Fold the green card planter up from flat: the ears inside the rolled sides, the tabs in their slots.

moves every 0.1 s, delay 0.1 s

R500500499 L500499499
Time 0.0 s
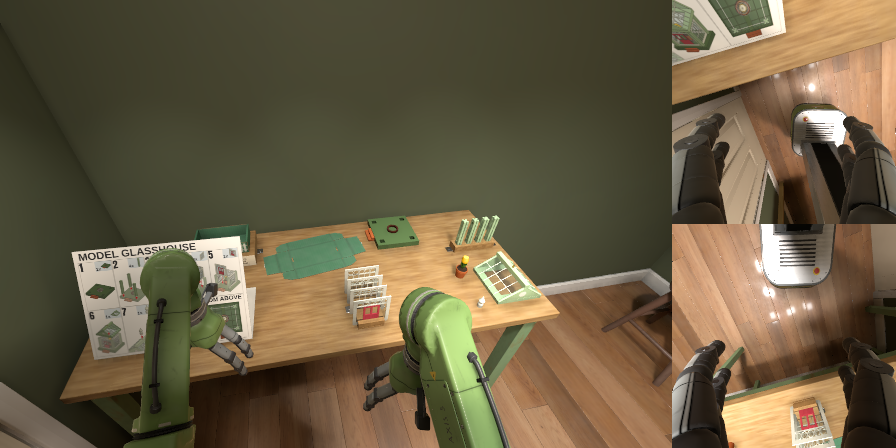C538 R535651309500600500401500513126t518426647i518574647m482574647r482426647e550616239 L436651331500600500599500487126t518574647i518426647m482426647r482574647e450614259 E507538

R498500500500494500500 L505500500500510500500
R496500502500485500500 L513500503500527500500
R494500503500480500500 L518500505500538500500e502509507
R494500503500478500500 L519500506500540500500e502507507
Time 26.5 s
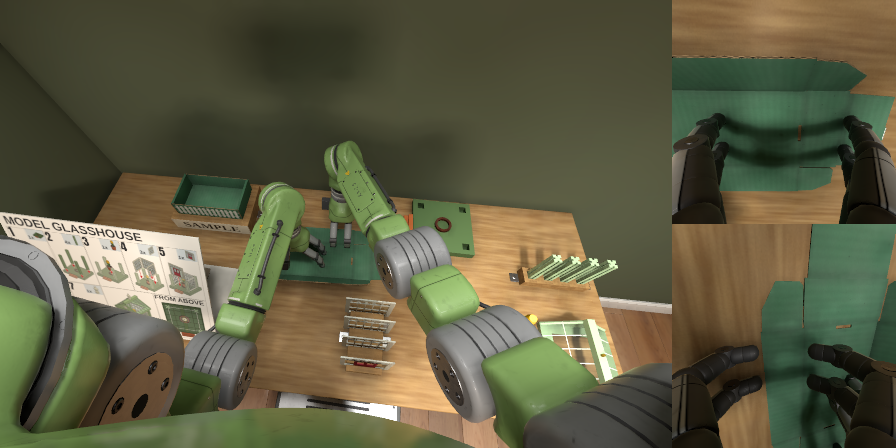C560 R505691352498597476492476403047t518468630i518532631m482532631r482469630e531610297 L474689336500600500400500509126t519574647i518427647m482426646r482574647e456627261 E508560

Lt499501500
R501501499
R501501496t500499501 Lt499501499
R500502493r500499501 Li500506502m500501501
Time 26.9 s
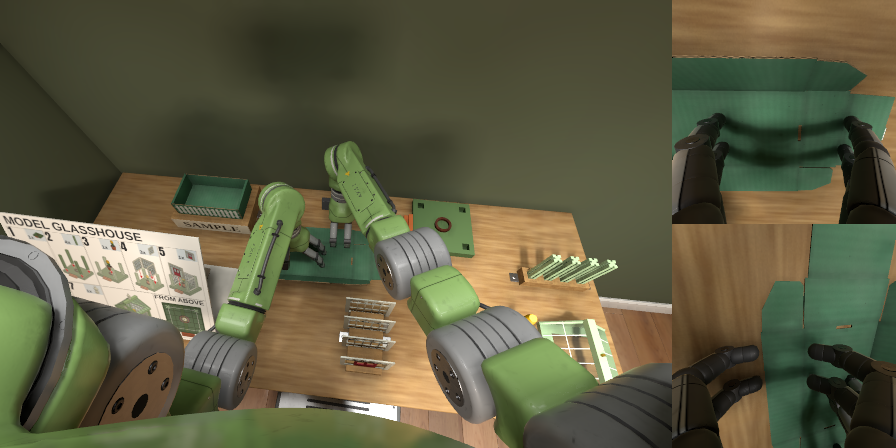C560 R505691352498597476492476403047t518468630i518531631m482532631r482468630e531610297 L474688336500600500400500509126t519574647i518427647m482426646r482574647e456627261 E508560

R500501491
R500502492 Lt499500500r500499500
Rt500502500
hold
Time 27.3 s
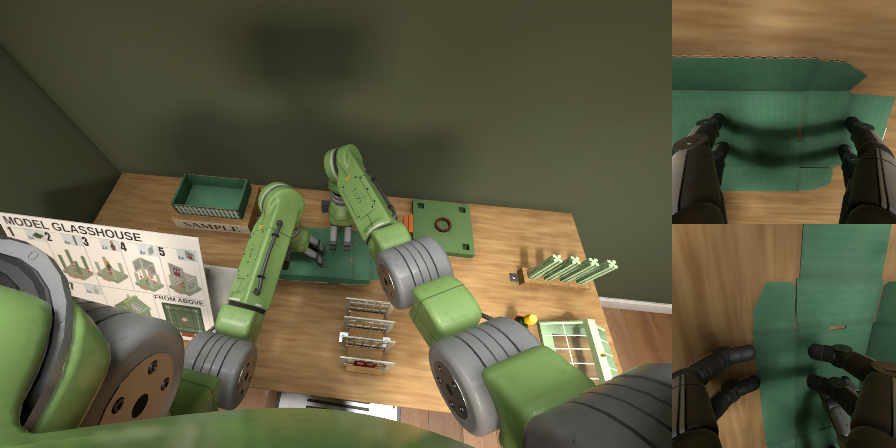C560 R505690350498597477492477403051t518465631i518532631m482532631r482466631e531612294 L474689336500600500400500509126t518575646i518426647m482426647r482574647e456627261 E508560

R500503496t500504500r500503500
Rt500505500 Lt500499501
R500502496495500501500t500505499
R500500497488500501500t500506499r500504499 Li500506503
R500498498484500501500
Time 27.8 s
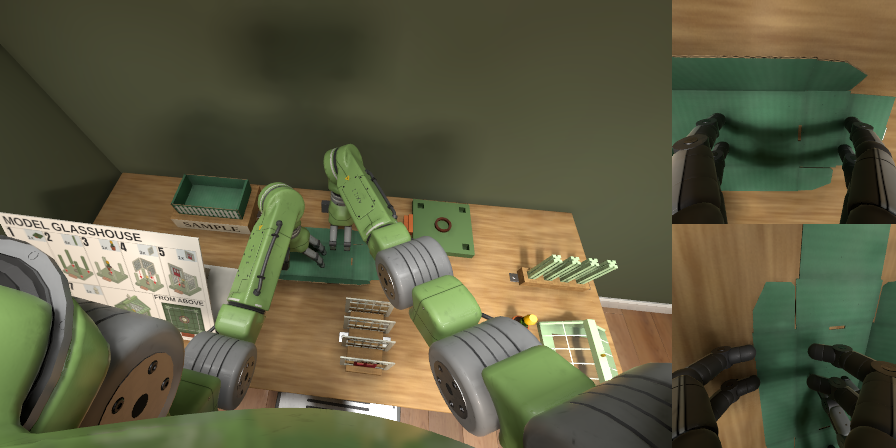C560 R505690350498597476492476403051t518465631i518532631m482532631r482466631e531611295 L474689336500600500400500509126t518575646i518426647m482426647r482574646e456627261 E508560

R500497497486500501500t500507499r500505499 Lt500498500m500502500
R500497495492500501500e495472523
Rr500505499e498486508 Li500506502
Rt500507500
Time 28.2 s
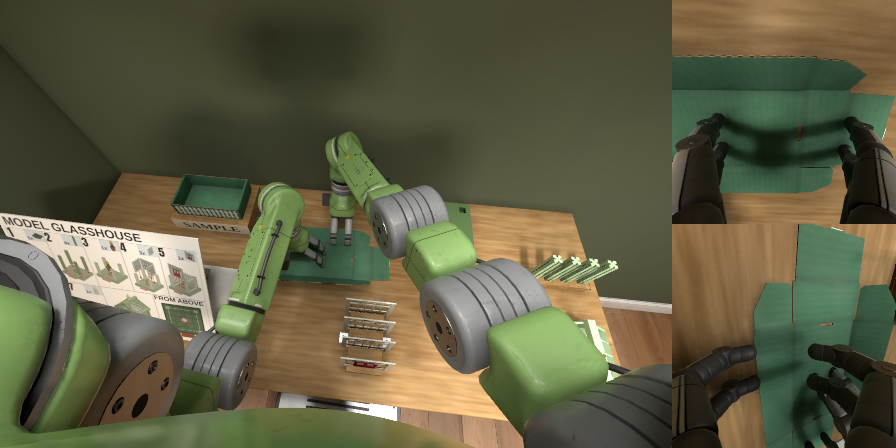C560 R505688349497592460493460409050t518466631i518532631m482532631r482466631e528597308 L474689335500600500400500510126t518574646i518426647m482426646r482574646e456627260 E508560

Rt500508500r500506499 Lt500499501
R500502495498500500500
Rr500506498 Lt500498501m500502501r500498501
Rt500508500r500506498
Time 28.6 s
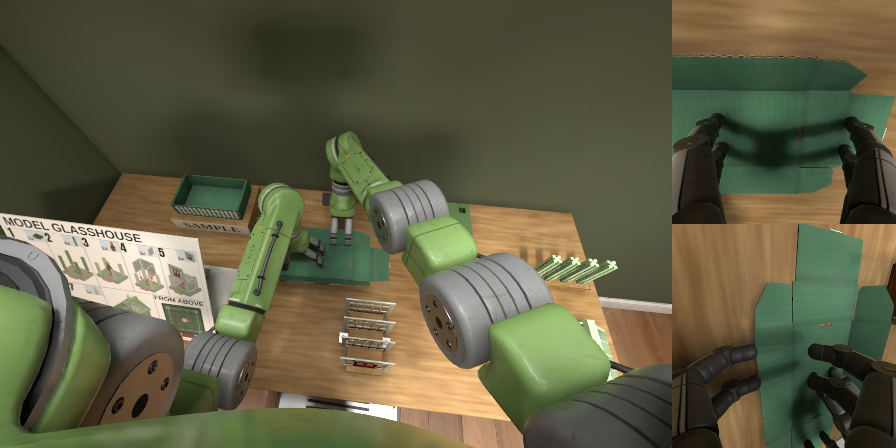C560 R505688350497591460493460409049t518466632i518532631m482532631r482467631e528596310 L474689335500600500400500510126t518575646i518426647m482426646r482574646e455627260 E508560

R499502494
Rr500502499 Lt500498501m500503502
Rr500497501
hold
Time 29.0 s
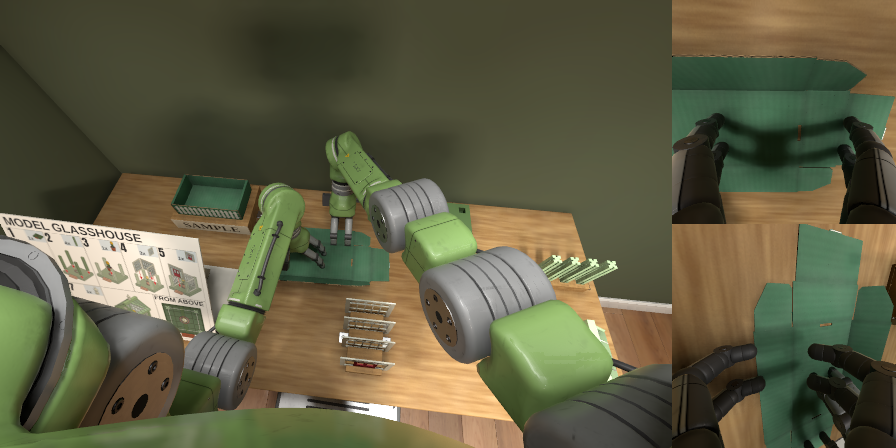C560 R505688350497591459493459409050t519465634i518531631m482532631r482472629e528596310 L474689335500600500400500510126t518574646i518426646m482425646r482574647e455627260 E508560

R499500495t500510498r500497501e501507496
R499498494
R499496493
R499495493e503513490
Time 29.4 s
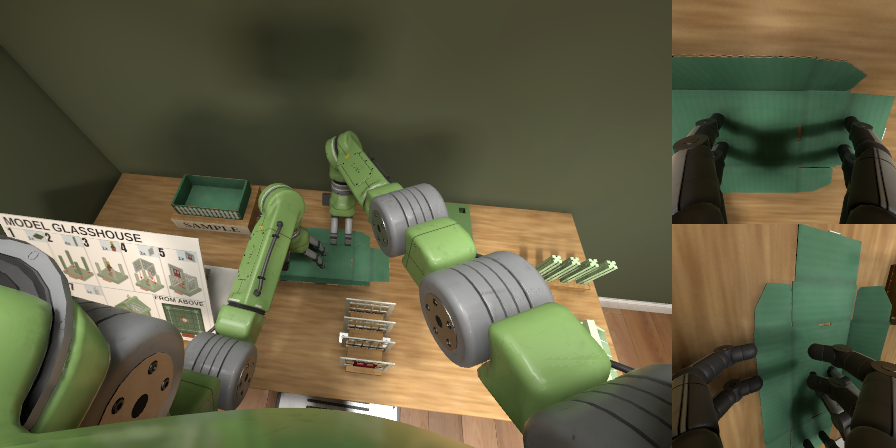C560 R505688350497591460493459409050t519466634i518532631m482532631r482469630e528598308 L474689335500600500400500510126t518574647i518426646m482425647r482574647e456627260 E508560

R499494492 Lm500504501
R499494491t499511497 Li500507503
R499496491
hold
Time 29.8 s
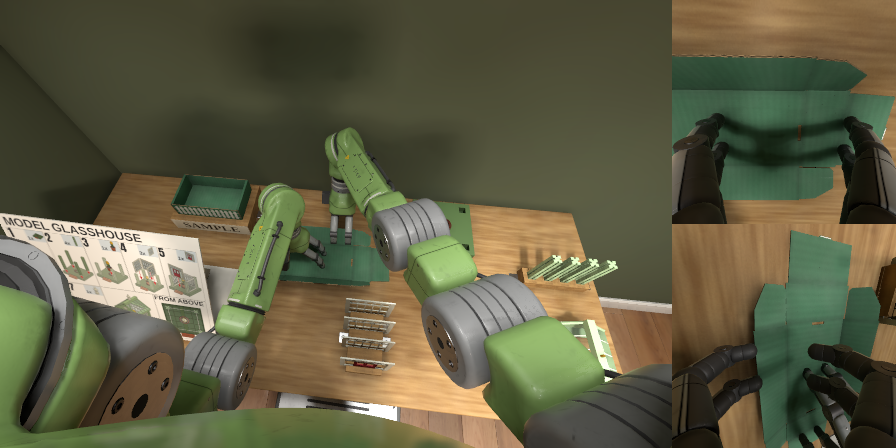C560 R505684349497592460493460409050t519466634i518532631m482532631r482468631e529602304 L474689335500600500401500510126t518574647i518426646m482426646r482574647e455627260 E508560

hold
hold
Rt500509498 Lm500504502
hold
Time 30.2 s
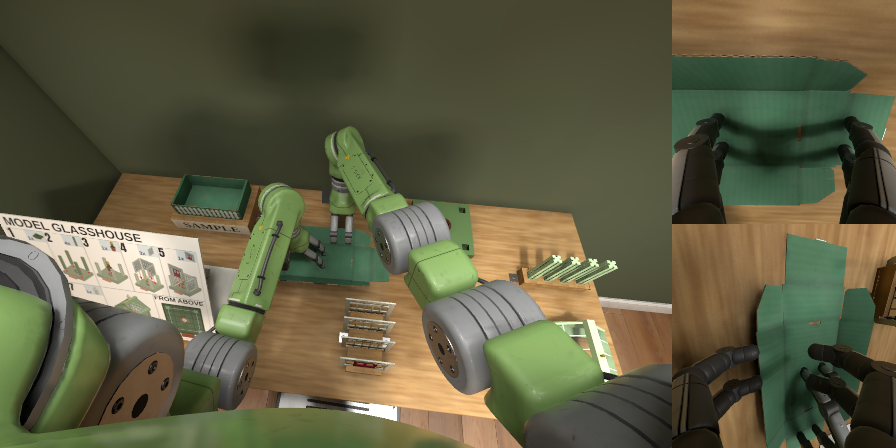C560 R505684349498592460493460409047t518468632i518532631m482532631r482468631e529603304 L474689335500600500401500510126t518574647i518426647m482426646r482574647e455627260 E508560

hold
Rt501506499
Rt501505500
hold
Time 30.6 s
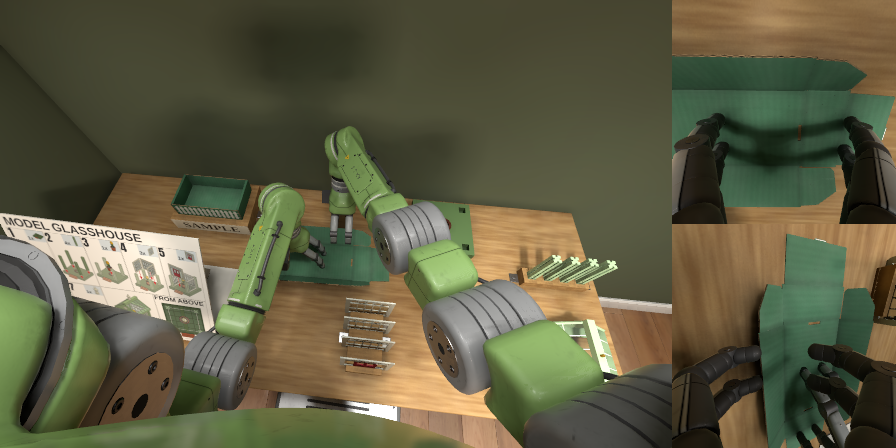C560 R505684348498592460493460409045t518471631i518532631m482532631r482468631e529603304 L474689335500600500401500510126t518574647i518426647m482426647r482574647e455627260 E508560

Rt500504501
R499502492t500503501
R499498489499501501500
R498496485502501500500t500503501
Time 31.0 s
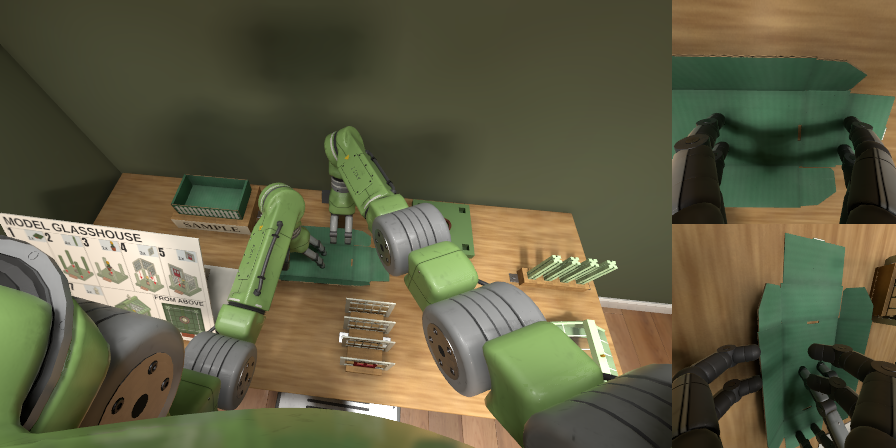C560 R505683348497592460493460409046t519470631i518532631m482532631r482468631e530603304 L474689335500600500401500510126t518574647i518426647m482426647r482574647e456627260 E508560

R498498481507500500500
R498500479511500500500t499503501
R499503478511500500500t499502502
R499506479511500499500
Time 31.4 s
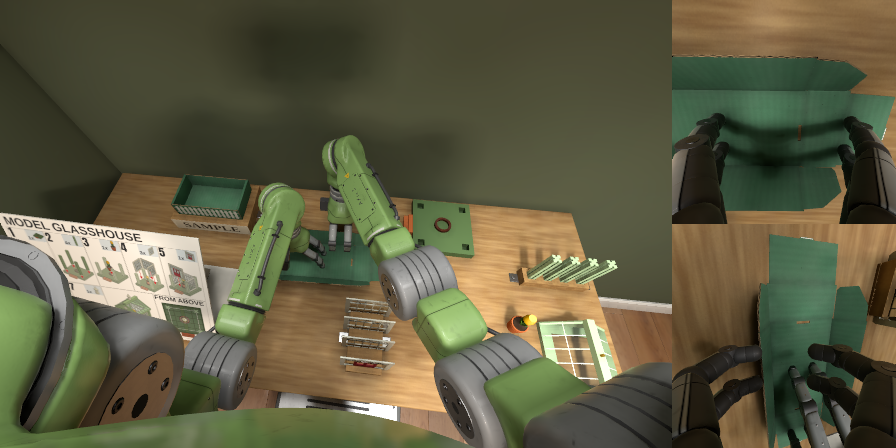C560 R504680343498597474493474404044t518472630i518532631m482532631r482468631e532613290 L474689336500600500400500510126t518574647i518426647m482426647r482574647e455627261 E508560

R498508481510500499500t500498503
R499510483509500500500 Lr500498501
R499510486507500500500t500495503
R500504491505500500500t500494503
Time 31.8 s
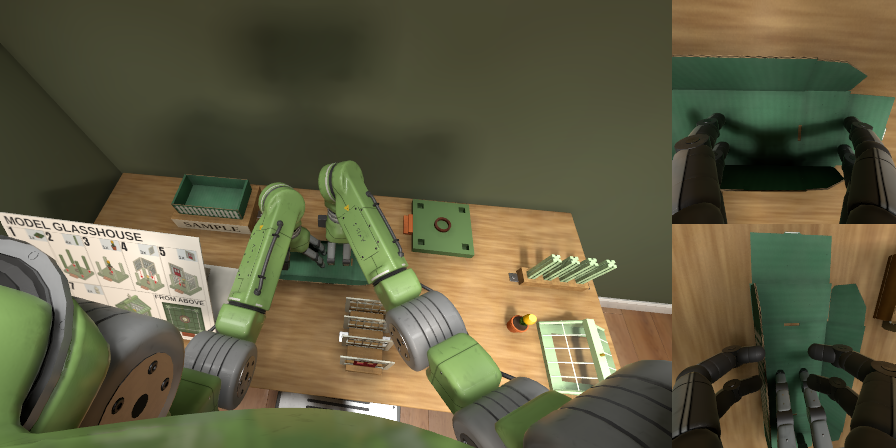C560 R504682336500600491492491401041t518475629i518532631m482532631r482468631e535621274 L474689336500600500400500510126t518574647i518426647m482426647r482574647e456627261 E508560

R500491496502500501500t500493503
R500484500t500494502
R500489501t500498500 Li500507502m500505502
R500497501t500500499
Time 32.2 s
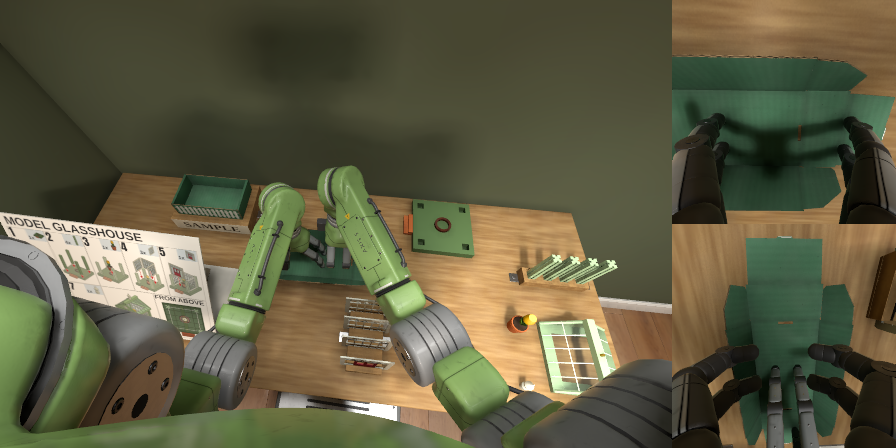C560 R504678334500600494492494400048t518467632i518532631m482532631r482468631e537623269 L474689336500600500400500510126t518574647i518426647m482426647r482574647e456627261 E508560

hold
hold
Rt500500499
Lm500505501
R501501502
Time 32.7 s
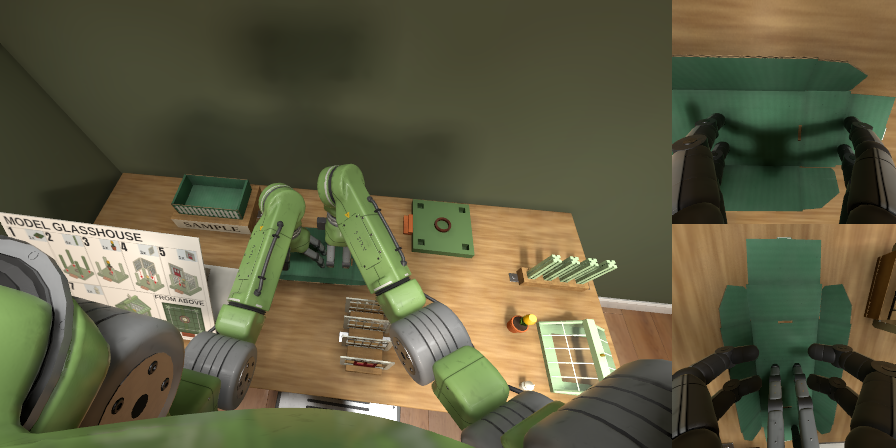C560 R504678334499600494492494401048t518468631i518532631m482532631r482468631e537622269 L474689336500600501400500510126t518575647i518426646m482426647r482574647e456627261 E508560

Li500506503
hold
Lm500504502
hold
R501501501t500499502i500502503m500502503r500498503
